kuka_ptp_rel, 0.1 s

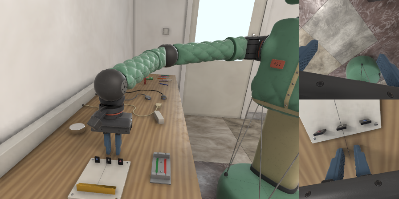R joints 86 17 -89 57 87 -86 -13, 1016 -69 21, 0 0 -100, 79 -61 0, 19. L joints 95 59 -86 97 94 -98 38, 803 411 195, 0 0 -100, 0 -100 0, 110. Torso joints 556. Camera 1184 387 365, -51 -79 -34, -85 53 3

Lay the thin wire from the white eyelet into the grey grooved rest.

; hold
